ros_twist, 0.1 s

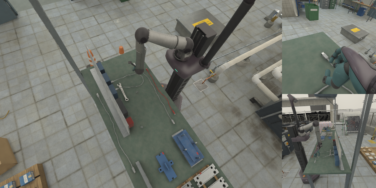R 350 -257 48, 24 -38 -90, -82 -58 3, 12, tips 18 28 106, 18 66 108, 6 44 74, -10 40 66, -21 39 59. Base. Camera 763 498 1227, -25 -36 -90, -87 49 5

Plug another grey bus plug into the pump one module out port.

twist: {linear: {x: -0.074, y: -0.057, z: -0.024}, angular: {x: 0.00, y: -0.02, z: -0.31}}
gripper: {position: 0.011}
thumb: {thumb_x: 0.000, thumb_y: 0.000, thumb_z: 0.000}
index: {index_x: 0.000, index_y: 0.000, index_z: 0.000}
middle: {middle_x: 0.000, middle_y: 0.000, middle_z: 0.000}
ring: {ring_x: 0.000, ring_y: 0.000, ring_z: 0.000}
little: {little_x: 0.000, little_y: 0.000, little_z: 0.000}
cmd_vel: {linear: {x: 0.000, y: 0.000}, angular: {z: 0.00}}
